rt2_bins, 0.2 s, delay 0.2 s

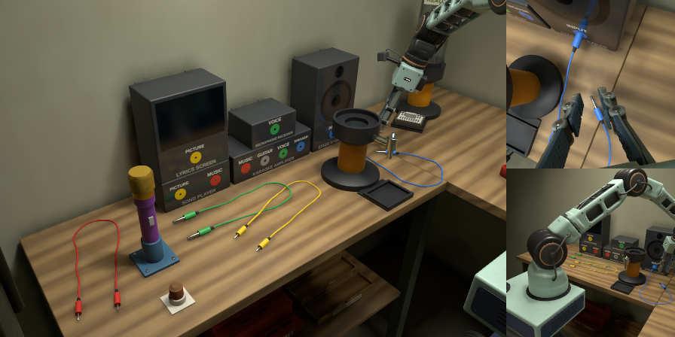R 615 -251 97, 21 24 -95, 59 -80 -7, 29. Base. Camera -98 719 671, 68 -50 -53, -59 -81 -1

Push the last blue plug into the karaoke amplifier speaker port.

0 121 124 126 125 126 135 202 128 128 128
